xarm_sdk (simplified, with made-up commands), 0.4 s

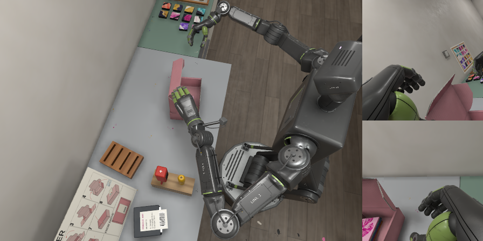R 635 -259 1030, -19 75 -64, 97 24 0, 41, tips 15 19 125, 21 75 125, 4 75 125, -13 75 121, -28 77 109. L 511 123 1139, 50 -55 -67, -58 36 -73, 67, tips 15 -6 124, 21 -88 125, 4 -88 125, -13 -88 122, -27 -89 109. Base. Camera 279 592 2025, 20 -37 -90, -89 -46 -1
right.set_servo_cartesian([635.3, -258.6, 1029.8, -179.7, -50.3, 103.9])
right.set_gripper_position(361)
right.move_thumb(14.7, 19.0, 124.5)
right.move_index(20.9, 74.9, 125.4)
right.move_middle(4.0, 74.6, 125.5)
right.move_ring(-12.6, 75.4, 121.4)
right.move_little(-27.5, 77.3, 109.0)
left.set_servo_cartesian([510.9, 122.6, 1139.4, -132.3, -8.2, -130.5])
left.set_gripper_position(592)
left.move_thumb(14.7, -5.9, 124.4)
left.move_index(21.3, -87.5, 125.1)
left.move_middle(3.8, -87.8, 125.3)
left.move_ring(-12.7, -88.0, 121.9)
left.move_little(-27.0, -88.9, 109.3)
base.move(0.0, 0.0, 0.0)

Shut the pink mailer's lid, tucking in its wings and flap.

right.set_servo_cartesian([635.1, -258.5, 1030.0, -179.7, -50.3, 103.8])
right.set_gripper_position(359)
right.move_thumb(14.8, 19.0, 124.5)
right.move_index(20.9, 74.5, 125.4)
right.move_little(-27.4, 77.1, 108.9)
left.set_servo_cartesian([510.7, 122.8, 1139.3, -132.3, -8.3, -130.6])
left.move_thumb(14.8, -5.8, 124.9)
left.move_index(21.2, -87.5, 125.5)
left.move_middle(3.8, -87.4, 125.1)
left.move_ring(-12.7, -88.1, 121.9)
left.move_little(-27.3, -90.3, 109.2)
base.move(1.8, -7.6, 3.4)
